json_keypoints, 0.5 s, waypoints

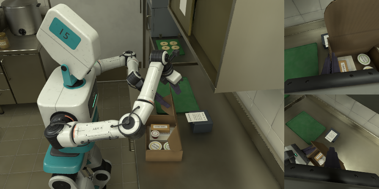R 550 40 1200, 39 29 -87, 60 -80 0, 0. L 517 148 1021, 72 1 -70, 0 -100 -1, 2. Base. Camera 399 -917 1916, -2 79 -61, 100 2 0
{"right": {"points": [502.5, 5.0, 1304.6, 543.5, 48.1, 1199.9, 555.6, 32.2, 1200.0]}, "left": {"points": [430.5, 147.5, 1104.3, 516.6, 137.2, 1020.7, 516.6, 159.5, 1020.9]}, "base": [0.0, 0.0, 0.000]}

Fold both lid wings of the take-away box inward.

{"right": {"points": [465.4, 1.6, 1275.3, 505.4, 45.6, 1170.6, 517.7, 29.9, 1170.6]}, "left": {"points": [431.5, 146.3, 1102.9, 517.6, 138.5, 1019.1, 517.5, 158.5, 1019.6]}}
